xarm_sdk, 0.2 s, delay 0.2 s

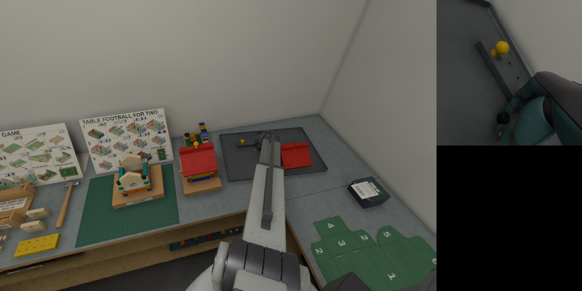R 548 -566 17, -6 -25 -97, 97 -25 0, 6, tips 15 29 122, 16 64 122, 6 36 87, -9 31 78, -18 32 70. Base. Head -36 46. Camera 19 122 912, 56 -40 -72, -58 -81 0
arm.set_servo_cartesian([547.7, -566.0, 17.5, 179.8, 14.7, 75.6])
arm.set_gripper_position(53)
arm.move_thumb(15.3, 29.2, 121.8)
arm.move_index(15.9, 63.9, 122.2)
arm.move_middle(6.3, 36.1, 87.1)
arm.move_ring(-8.5, 31.2, 78.4)
arm.move_little(-18.2, 32.0, 70.2)
base.move(0.0, 0.0, 0.0)
head.move(-35.6, 46.3)

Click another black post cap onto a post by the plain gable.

arm.set_servo_cartesian([547.6, -566.0, 16.3, 179.8, 14.7, 75.6])
arm.set_gripper_position(0)
arm.move_thumb(14.7, 34.2, 121.9)
arm.move_index(15.0, 64.5, 122.1)
arm.move_middle(6.2, 35.3, 86.6)
arm.move_ring(-8.6, 31.2, 78.2)
arm.move_little(-18.0, 32.2, 70.6)
head.move(-35.5, 46.4)
